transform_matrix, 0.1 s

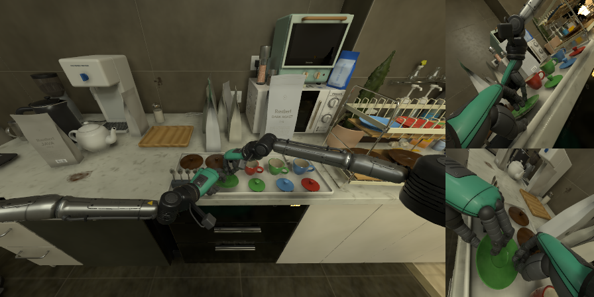R 579 -30 27, 6 6 -100, 64 76 9, 0, tips 16 43 123, 24 51 125, 5 50 124, -10 42 60, -22 40 55. L 507 14 36, 48 -31 -82, -69 44 -57, 22, tips 14 -30 124, 24 -67 125, 6 -67 125, -10 -40 66, -22 -39 59. Base. Head 0 30. Camera 138 0 469, 81 0 -59, 0 -100 0
right matrix: -0.766 0.640 0.057 0.579 0.643 0.763 0.064 -0.030 -0.002 0.085 -0.996 0.027; gripper: 0.000; thumb: 0.016 0.043 0.123; index: 0.024 0.051 0.125; middle: 0.005 0.050 0.124; ring: -0.010 0.042 0.060; little: -0.022 0.040 0.055
left matrix: -0.542 -0.690 0.480 0.507 -0.840 0.443 -0.312 0.014 0.002 -0.572 -0.820 0.036; gripper: 0.022; thumb: 0.014 -0.030 0.124; index: 0.024 -0.067 0.125; middle: 0.006 -0.067 0.125; ring: -0.010 -0.040 0.066; little: -0.022 -0.039 0.059
base: 0.000 0.000 0.000
head: 0.001 0.519

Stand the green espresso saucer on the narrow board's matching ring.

right matrix: -0.766 0.640 0.056 0.580 0.643 0.763 0.064 -0.030 -0.002 0.085 -0.996 0.027; thumb: 0.015 0.045 0.122; index: 0.024 0.049 0.125; middle: 0.006 0.050 0.125; little: -0.021 0.040 0.055
left matrix: -0.541 -0.691 0.479 0.506 -0.841 0.443 -0.312 0.014 0.004 -0.572 -0.820 0.034; gripper: 0.016; thumb: 0.015 -0.032 0.125; index: 0.024 -0.062 0.125; middle: 0.006 -0.062 0.125; little: -0.021 -0.040 0.059
head: 0.002 0.521
